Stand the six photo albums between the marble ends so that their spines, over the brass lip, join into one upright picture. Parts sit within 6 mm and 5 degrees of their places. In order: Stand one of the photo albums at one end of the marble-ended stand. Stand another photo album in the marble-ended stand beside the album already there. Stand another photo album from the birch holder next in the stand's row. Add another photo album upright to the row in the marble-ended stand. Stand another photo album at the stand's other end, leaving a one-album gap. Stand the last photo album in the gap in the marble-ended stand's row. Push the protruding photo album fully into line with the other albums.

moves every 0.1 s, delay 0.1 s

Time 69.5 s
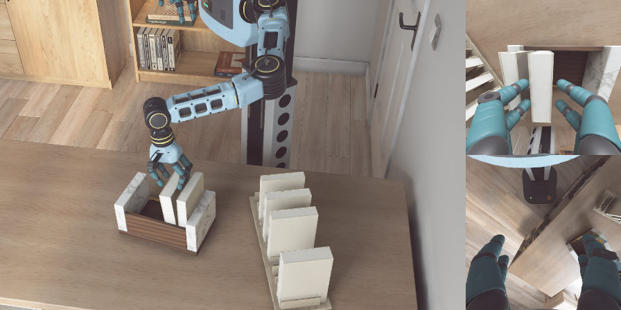C541 R459699650500600500554500416112t519434631i519566631m481566631r481434631e416657711 L459772543512599496407513535040t519527631i519471631m481472631r481528631e524706570

L500473502m500499500r500501500
L501476502t500501500
L501482501500500499500
L501490501
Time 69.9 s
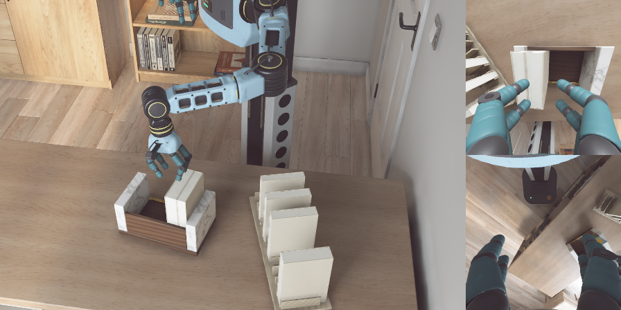C541 R459699650500600500554500416112t519434631i519566631m481566631r481434631e416657711 L459765543512599496407513535040t519528631i519471631m481471631r481528631e525704570

hold
hold
L500498502
hold
hold
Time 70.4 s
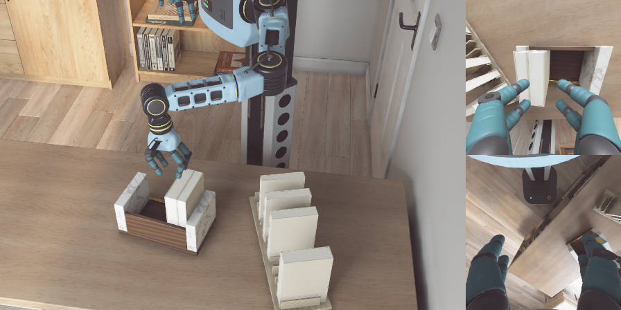C541 R459699650500600500554500416112t519434631i519566631m481566631r481434631e416657711 L459763543513599496407513535041t519528631i519471631m481471631r481529631e524704570

hold
L510499500500504500500t500504501i500496500m500496500r500504500
L522500499500508501500
L537500497500514501500
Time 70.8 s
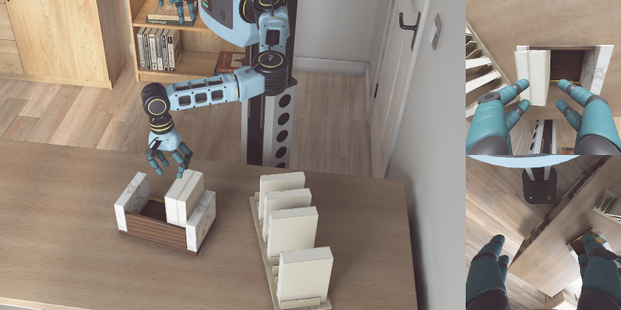C541 R459699650500600500554500416112t519434631i519566631m481566631r481434631e416657711 L460763543513599496408513537044t519530631i519470631m481470631r481530631e525704570

L549500496501518501500
L556500495501521500500
L559500495501522500500
L559500494501523500500
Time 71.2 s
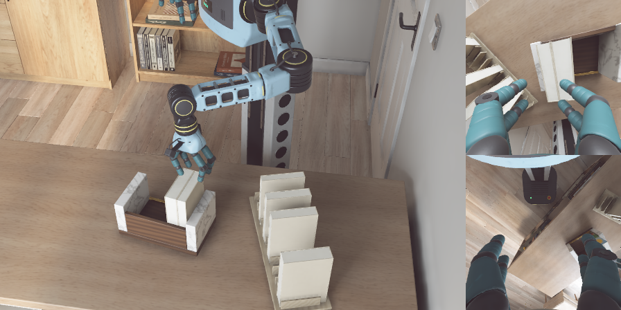C541 R459699650500600500554500416112t519434631i519566631m481566631r481434631e416657711 L477763541510599493418512556048t519532631i519468631m481468631r481532631e541702570

L559500494501523500500
L560500495501523500500
L560499495501523500500
L560500494501523500500
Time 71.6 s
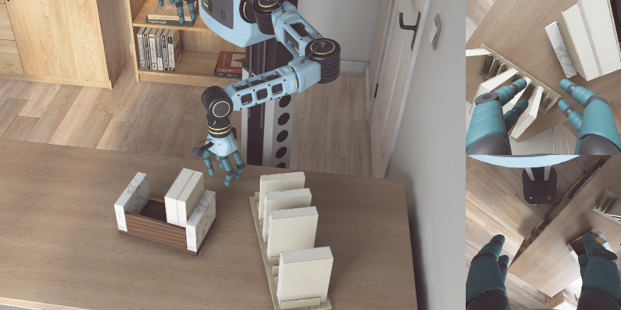C541 R459699650500600500554500416112t519434631i519566631m481566631r481434631e416658711 L500764538507599491440511579048t519532631i519468631m481468631r481532631e563697578

L560500494501523501500
L560500494501522501500e536490528
L559500494501522500500
L554501495501523500500
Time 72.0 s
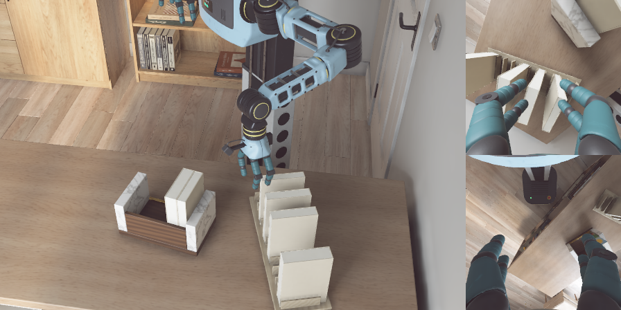C541 R459699650500600500554500416112t519434631i519566631m481566631r481434631e416657711 L521764535503600491463510593048t519532631i519468631m481468631r481532631e576693588

L549504496501522500500
L541508497500517500500
L533512498500511500500
L521514499500506500500
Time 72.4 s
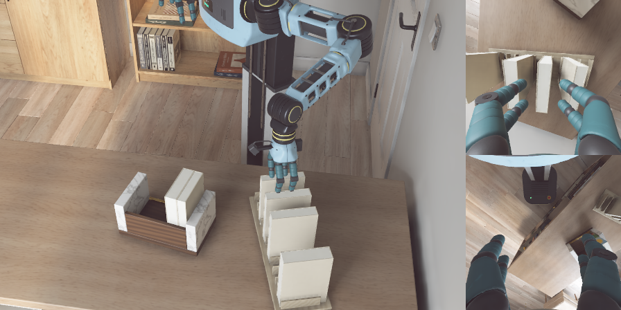C541 R459699650500600500554500416112t519434631i519566631m481566631r481434631e415658711 L536767534501600491485509598048t519532631i519468631m481467631r481532631e583690595

L512513500
L504509500
L501504501
hold
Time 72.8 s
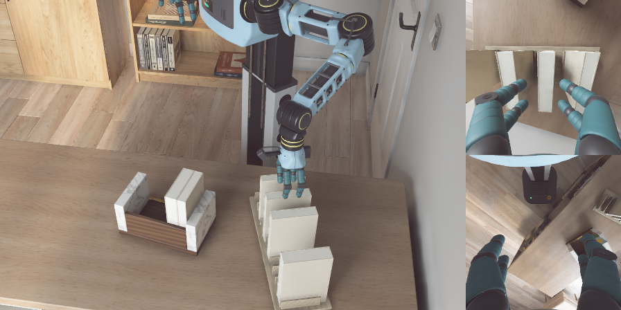C541 R459699650500600500554500416112t519434631i519566631m481566631r481434631e415658711 L538771533501600491487509599048t519532631i519468631m481467631r481532631e583690595

hold
L499506503
L499514504
L499521504
L500522503
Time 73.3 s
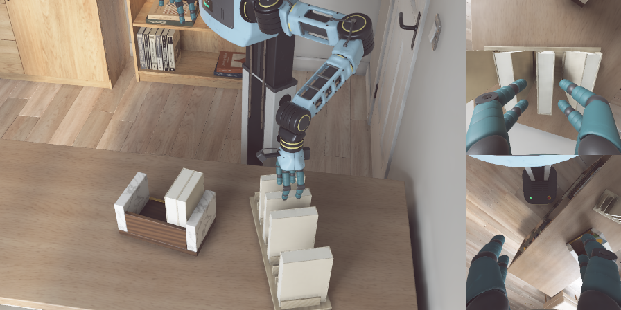C541 R459699650500600500554500416112t519434631i519566631m481566631r481434631e416657711 L538774534501600491487509599048t519532631i519468631m481467631r481532631e582691594

L500517502
L500511502
hold
hold
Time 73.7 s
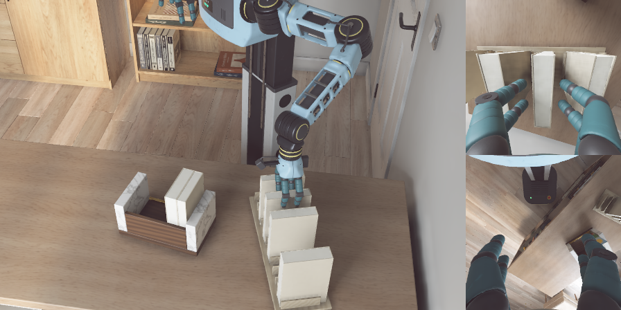C541 R459699650500600500554500416112t519434631i519566631m481566631r481434631e416657711 L538780534501600491487509599048t519532631i519468631m481467631r481532631e581691593

hold
Lt500493500i500506500m500506500r500494500
Lt500487500i500512500m500512500r500488500
Lt500487500i500512500m500512500r500488500
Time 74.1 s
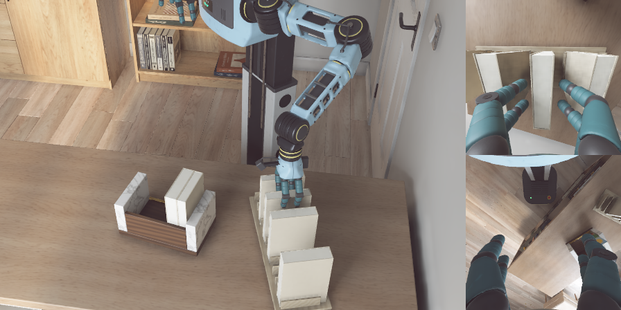C541 R459699650500600500554500416112t519434631i519566631m481566631r481434631e416657711 L538780534501600491487509599038t519526632i519472631m481472631r481528631e581691593

L500499501t500488500i500512500m500513500r500487500
Lt500499500i500505500m500506500r500494500
Lt500497499i500503499m500503499r500498499
Lt500488495i500517494m500517494r500485494
Lt500478490i500529486m500529486r500472486
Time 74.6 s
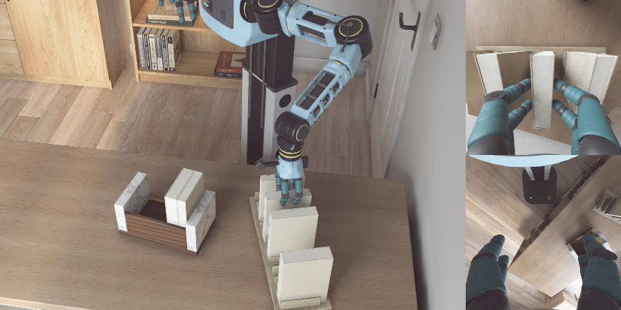C541 R459699650500600500554500416112t519434631i519566631m481566631r481434631e416657711 L538780534501600491487509599026t519521632i519478632m481478632r481521632e581691593

Lt500473486i500538479m500538479r500464479
Lt500474487
hold
Lm500538479r500465481
Lt500475488
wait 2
L500492502e502503502
L500483502
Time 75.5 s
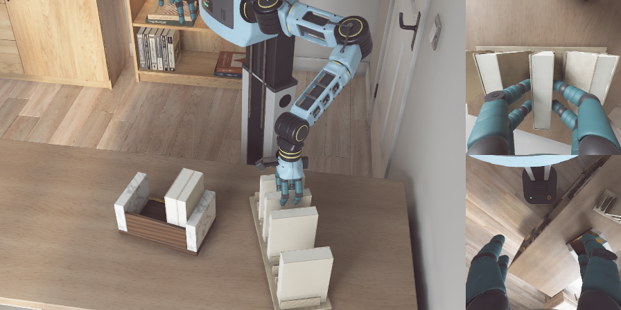C541 R459699650500600500554500416112t519434631i519566631m481566631r481434631e415657711 L538780534501600491487509599023t519518631i519479631m481479631r481519630e581691593

L500469502
L501458502
L500446502
L500439502e506498508
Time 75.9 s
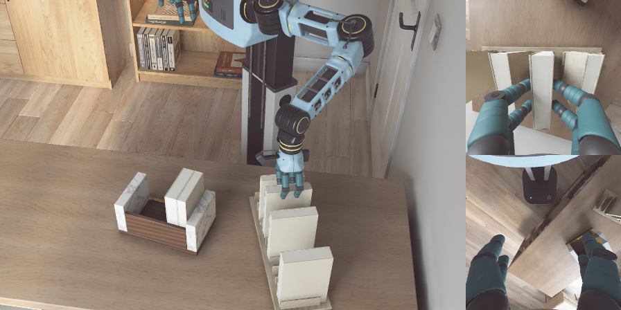C541 R459699649500600500554500416112t519434631i519566631m481566631r481434631e416658711 L538770534501600491487509599023t519518631i519479631m481479631r481519630e584690596

L500436501
L500436501
L500436501
L498436502500499499500
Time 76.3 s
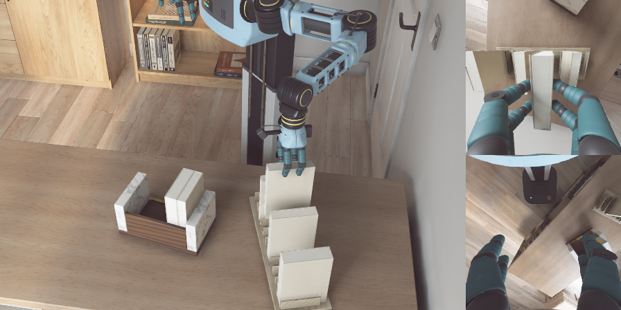C541 R459699649500600500554500416112t519434631i519566631m481566631r481434631e415657711 L538748534501600491487509599023t519518631i519479631m481479631r481519630e585689599

L490442504500494499500
L479452505499488499500e487502483
L463468507499482499500e480504475
L450483509499480499500e473506469
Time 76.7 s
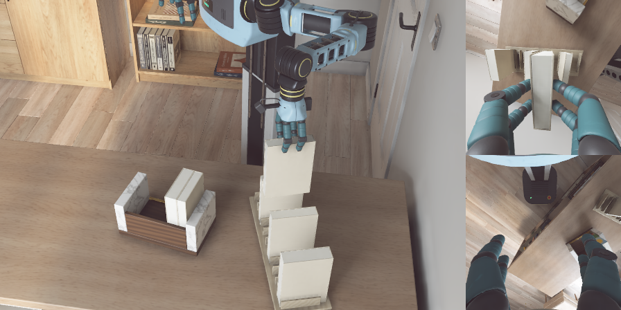C541 R459699650500600500554500416112t519434631i519566631m481566631r481434631e416658711 L534730534503599490478510597023t519518631i519479631m481479631r481519630e582689595

L441493510498479498500e468508466
L438497512498479498500e463511465
L437497512498480499500e458513466
L438498512498480499500
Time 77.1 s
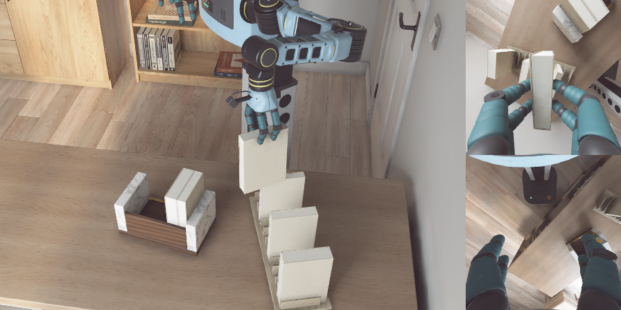C541 R459699649500600500554500416112t519434631i519566631m481566631r481434631e416658711 L516727537507599490457512590023t519518631i519479631m481479631r481519630e573691586

L438498512498480499500
L438498512498479499500
L438498512498480499500
Re500500500 L438498512497480499500t500475489i500538478m500538478e441504483
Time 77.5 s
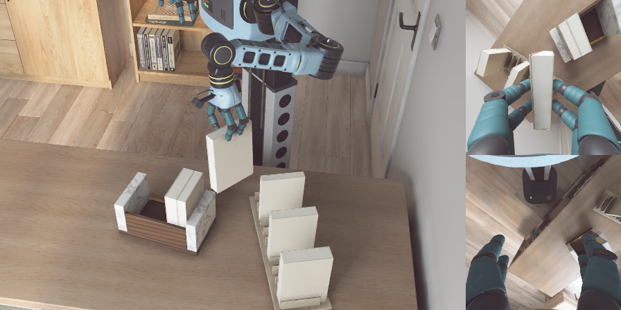C541 R459699649500600500554500416112t519434631i519566631m481566631r481434631e416658711 L492727540512599491435515574023t519518631i519479631m481479631r481519630e550697573

Re501500498 L438498513497480499500e442495488
L439497513497480499500e441490494
L439497512497480499500e439489498
L441498511497481499500e441488503
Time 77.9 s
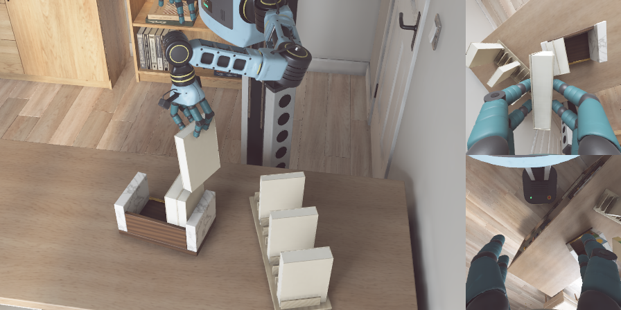C541 R459699649500600500554500416112t519434631i519566631m481566631r481434631e416657711 L470727544516598492419518556023t519518631i519479631m481479631r481519630e529695569

L447498510497483500500e447484506
L457498509497486500500e456483508
L471497507498490500500e471485508
L482497504499494501500e481489506
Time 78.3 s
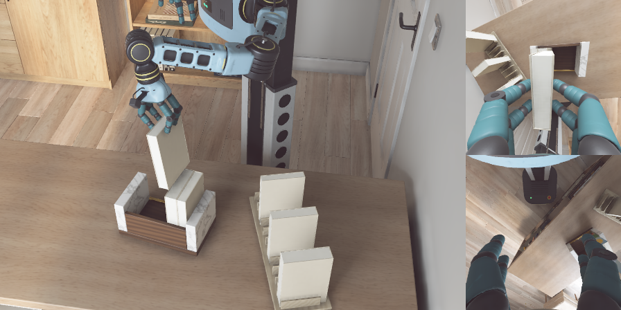C541 R459699649500600500554500416112t519434631i519566631m481566631r481434631e416657711 L452728547519598493410520538023t519518631i519479631m481479631r481519630e513690572

L492497503499497501500
hold
hold
hold
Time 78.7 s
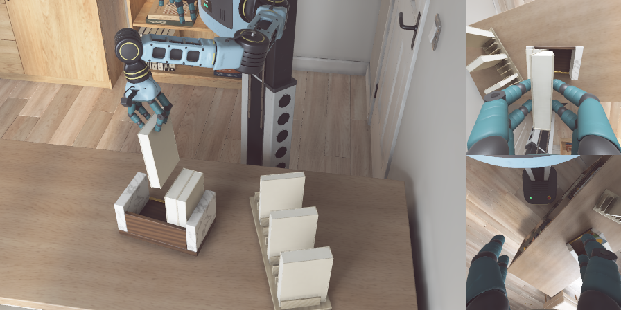C541 R459699650500600500554500416112t519434631i519566631m481566631r481434631e416657711 L449727547519598493408520534023t519518631i519479631m481479631r481519630e511689572

L501507501
L502519501e502502499
L503534501500501499500e504506499
L503544500
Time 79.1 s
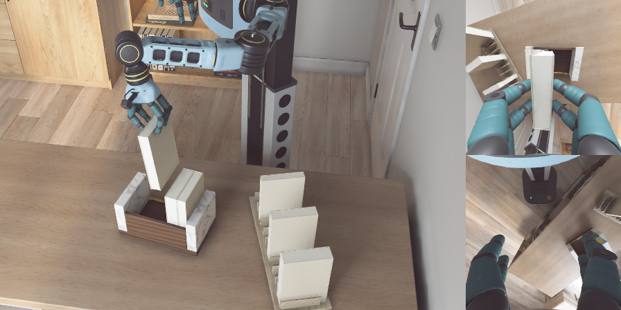C541 R459699650500600500554500416112t519434631i519566631m481566631r481434631e416657711 L449732547519598493408520534023t519518631i519479631m481479631r481519630e512690572

L503551501
L502555501
L502554501
L502550501499500500500
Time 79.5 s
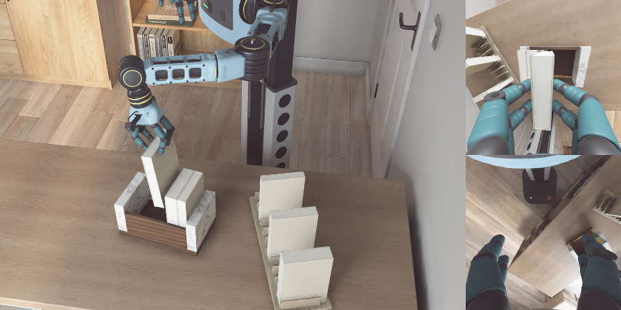C541 R459699649500600500554500416112t519434631i519566631m481566631r481434631e416658711 L450748547520598493409521535023t519518631i519479631m481479631r481519630e513694571

L503544500
L503538499
L503532498
L503527498
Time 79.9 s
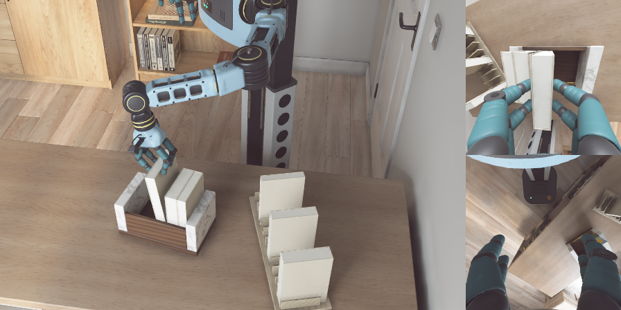C541 R459699650500600500554500416112t519434631i519566631m481566631r481434631e416658711 L450767546520598492409521535023t519518631i519479631m481479631r481519630e512702572

L503522499
L503518499
L502514500
L502511500
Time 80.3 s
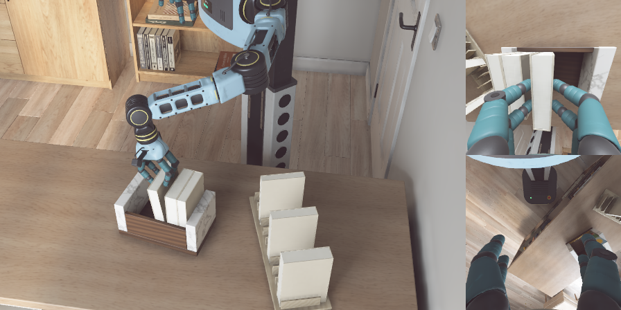C541 R459699650500600500554500416112t519434631i519566631m481566631r481434631e416658711 L451775545520598493409521535023t519518631i519479631m481479631r481519630e512705572

L501506500
hold
hold
L501501500
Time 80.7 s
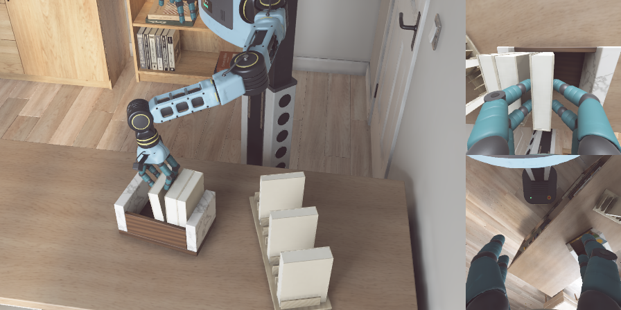C541 R459699650500600500554500416112t519434631i519566631m481566631r481434631e416658711 L451777545519598493409521535023t519518631i519479631m481479631r481519630e512705572

hold
hold
L500499500500500500500
hold
hold
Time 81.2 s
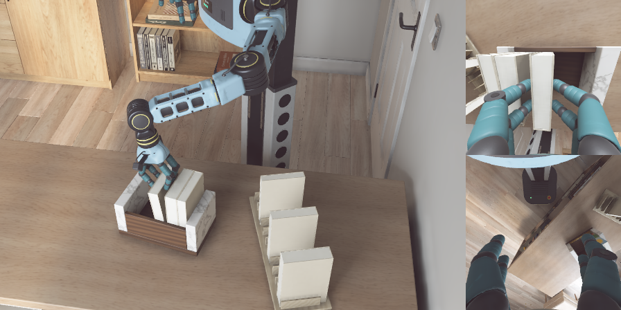C541 R459699650500600500554500416112t519434631i519566631m481566631r481434631e416658711 L451777545519598493409520535023t519518631i519479631m481479631r481519630e512705572

L501499501
L501500501t500485495i500525489m500525489r500478491
L501501500t500497499i500505499m500505499r500496499
L501502500t500502500i500498500m500498500r500502500
Lt500504500i500496500m500496500r500504500
hold
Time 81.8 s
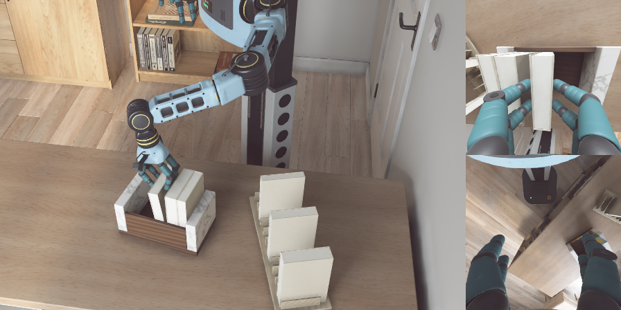C541 R459699650500600500554500416112t519434631i519566631m481566631r481434631e416658711 L451777545519598493409520535026t519520631i519477631m481477632r481520631e512705572

hold
Li500498500m500498500
Li500498500m500498500
hold
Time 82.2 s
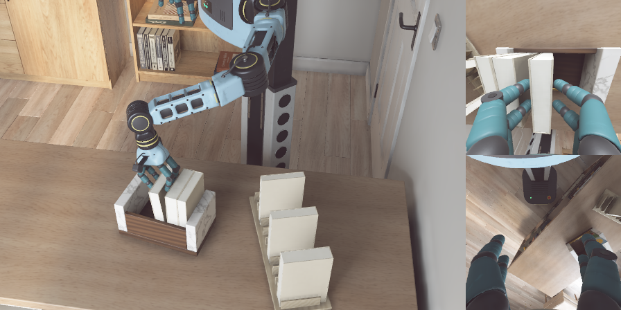C541 R459699649500600500554500416112t519434631i519566631m481566631r481434631e416658711 L451778545519598493409521535031t519523631i519475631m481475631r481523631e512706572

Li500498500m500498500
L500498501m500497500
Li500497500
L500497502
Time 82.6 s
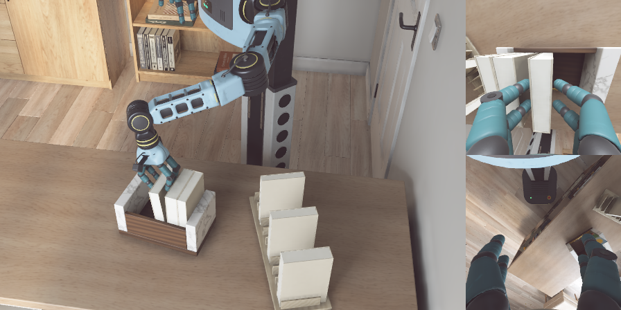C541 R459699650500600500554500416112t519434631i519566631m481566631r481434631e416658711 L451777545519598493409521535032t519523631i519474631m481474631r481523631e512706572

L500496502
L500494502
L500491502
L500488502t500510500i500489500m500491500r500510500
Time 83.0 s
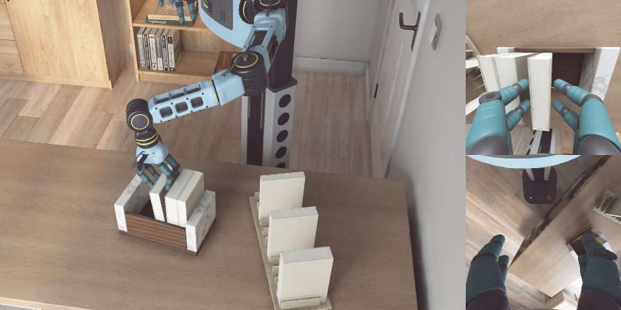C541 R459699650500600500554500416112t519434631i519566631m481566631r481434631e416658711 L451776545519598493409521535034t519523631i519473631m481473631r481523631e512705572

L501483502t500514500i500486500m500490500r500513500
L501478502i500488500r500512500
L500474502i500494500
L500474501i500501500
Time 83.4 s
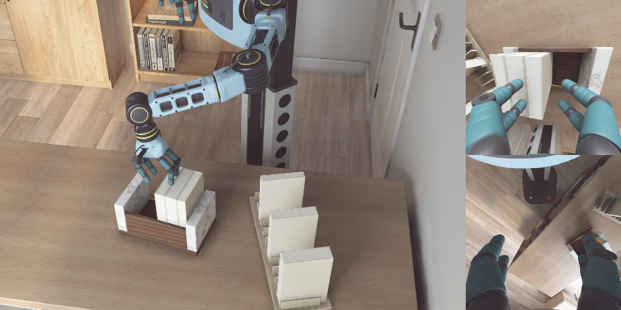C541 R459699650500600500554500416112t519434631i519566631m481566631r481434631e416658711 L451769545519598493409521535059t519536631i519461631m481464631r481535631e513703572

L500480501
L501487502
hold
hold
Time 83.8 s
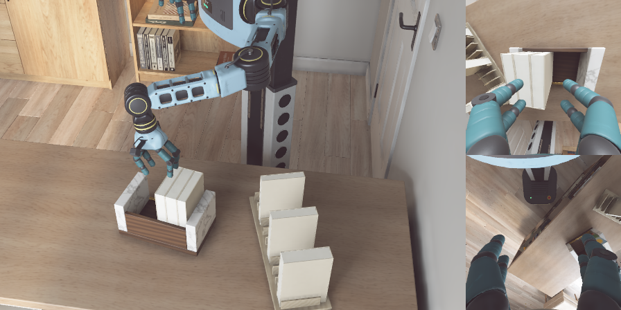C541 R459699650500600500554500416112t519434631i519566631m481566631r481434631e416658711 L451764545519598493409520535058t519537631i519463631m481463631r481536631e513701571

hold
hold
B496503493
B487510478
B477518461
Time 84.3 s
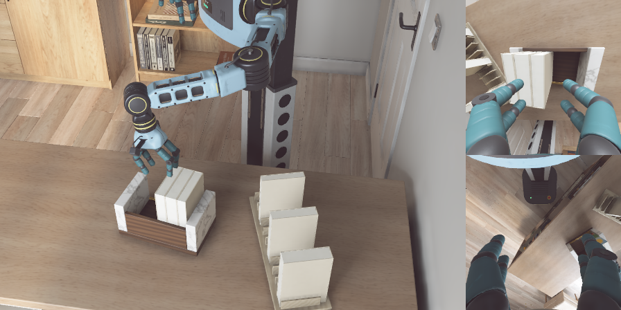C541 R459699650500600500552500415112t519434631i519566631m481566631r481434631e420658714 L449764546520598493409521537058t519537631i519463631m481463631r481536631e513701571

L505498502499500500500 B470525448
L505498501 B465529439
B463531436
B465529438
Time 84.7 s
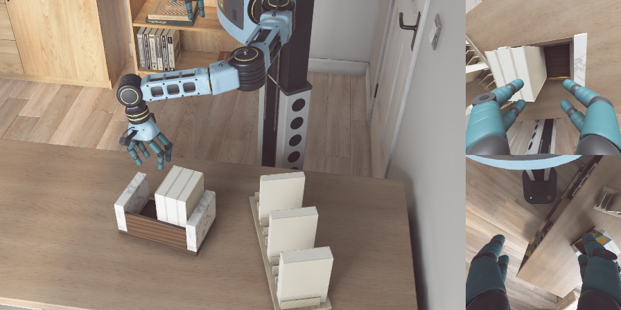C541 R471699657500600500538500407112t519434631i519566631m481566631r481434631e443658727 L444764556518598489417521551058t519537631i519463631m481463631r481536631e509701570

B470525446
B477519459
B486511476
hold
